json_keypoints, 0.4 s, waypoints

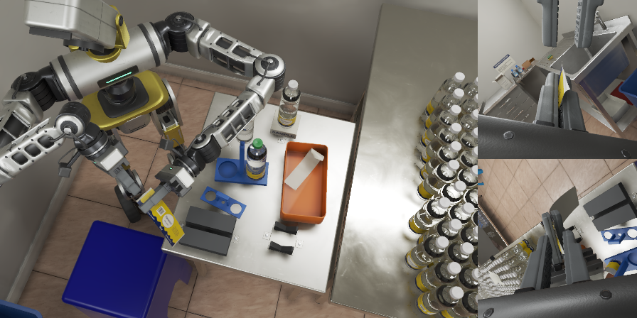R 468 -93 400, 59 21 -78, -73 -27 -63, 14. L 508 -85 359, 34 -94 0, -60 -22 -77, 2. Base. Camera 932 -62 1393, -38 20 -90, 47 88 0
{"right": {"points": [396.4, -118.4, 493.1, 480.2, -88.2, 410.9, 455.1, -97.3, 389.1]}, "left": {"points": [467.2, 27.9, 359.1, 501.2, -87.4, 350.5, 514.3, -82.7, 367.2]}, "base": [0.0, 0.0, 0.000]}

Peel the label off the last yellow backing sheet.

{"right": {"points": [377.3, -95.5, 468.0, 473.1, -61.2, 402.2, 451.9, -69.0, 376.3]}, "left": {"points": [467.1, 28.0, 359.2, 501.5, -87.1, 351.2, 513.8, -82.8, 366.8]}}
